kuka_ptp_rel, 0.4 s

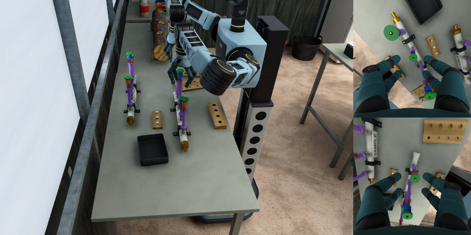R joints 112 39 -85 127 -66 94 74, 317 -87 280, 0 0 -100, -97 -25 0, 42, tips 19 -29 131, 19 29 131, -19 29 131, -19 -29 131. L joints 118 55 -90 134 -63 95 50, 311 152 281, 0 0 -100, 86 -50 0, 46, tips 19 31 131, 19 -31 131, -19 -31 131, -19 31 131. Torso joints 690. Base. Camera 442 1222 904, -8 -79 -61, -100 9 2

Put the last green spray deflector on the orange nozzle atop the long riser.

R: PTP_REL {A1 0.30, A2 1.45, A3 0.49, A4 0.33, A5 0.60, A6 0.76, A7 -0.86}
R: GRIP(56.7)
R: SET_thumb({thumb_x 0.0, thumb_y -9.9, thumb_z 0.0})
R: SET_index({index_x 0.0, index_y 10.0, index_z 0.0})
R: SET_middle({middle_x 0.0, middle_y 10.1, middle_z 0.1})
R: SET_ring({ring_x 0.0, ring_y -9.7, ring_z 0.0})
L: PTP_REL {A1 0.22, A2 0.96, A3 0.28, A4 -1.42, A5 0.21, A6 1.30, A7 -2.01}
L: GRIP(59.7)
L: SET_thumb({thumb_x 0.0, thumb_y 8.1, thumb_z 0.0})
L: SET_index({index_x 0.0, index_y -8.7, index_z 0.0})
L: SET_middle({middle_x 0.0, middle_y -9.5, middle_z -0.4})
L: SET_ring({ring_x 0.0, ring_y 9.1, ring_z -0.3})
